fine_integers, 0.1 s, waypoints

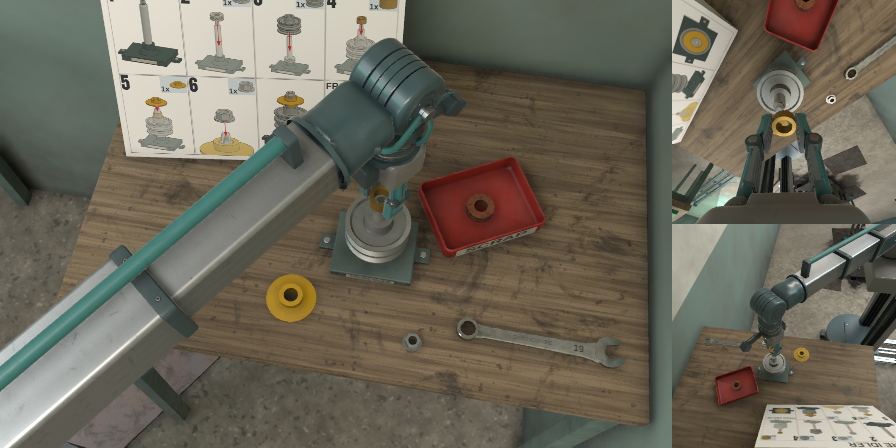R 537 625 195, 0 0 -100, 76 -65 0, 29. Base. Camera 548 203 1008, -7 42 -91, 99 17 0
53683,62536,19507,28505,13192,-34,2858,0,0,0

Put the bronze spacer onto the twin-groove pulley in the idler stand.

53572,63458,19000,28514,13251,69,2354,-100,3,0
